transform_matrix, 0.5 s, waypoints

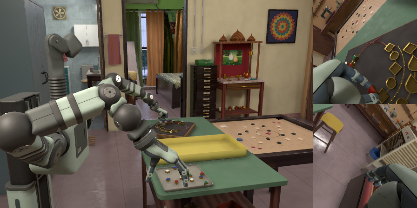R 479 -361 235, 0 0 -100, 100 0 0, 81, tips 13 -10 103, 18 89 104, 3 90 105, -11 90 102. L 449 676 74, 2 0 -100, -90 -44 -1, 4, tips 13 -27 105, 14 -50 105, 6 -37 53, -9 -36 47. Base. Camera 487 -1018 595, -5 97 -23, 100 5 -1
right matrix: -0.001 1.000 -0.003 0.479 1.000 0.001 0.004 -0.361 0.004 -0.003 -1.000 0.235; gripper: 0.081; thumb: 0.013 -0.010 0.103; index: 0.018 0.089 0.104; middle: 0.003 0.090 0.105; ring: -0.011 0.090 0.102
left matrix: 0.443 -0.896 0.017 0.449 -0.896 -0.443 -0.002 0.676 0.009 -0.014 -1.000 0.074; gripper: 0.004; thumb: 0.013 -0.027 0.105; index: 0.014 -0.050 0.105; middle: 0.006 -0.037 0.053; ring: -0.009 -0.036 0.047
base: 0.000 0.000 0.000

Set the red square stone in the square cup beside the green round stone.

right matrix: -0.001 1.000 -0.003 0.479 1.000 0.001 0.005 -0.361 0.005 -0.003 -1.000 0.235
left matrix: 0.464 -0.886 0.015 0.448 -0.886 -0.464 -0.002 0.675 0.009 -0.012 -1.000 0.059; gripper: 0.000; thumb: 0.015 -0.036 0.102; index: 0.015 -0.043 0.103; middle: 0.006 -0.038 0.053
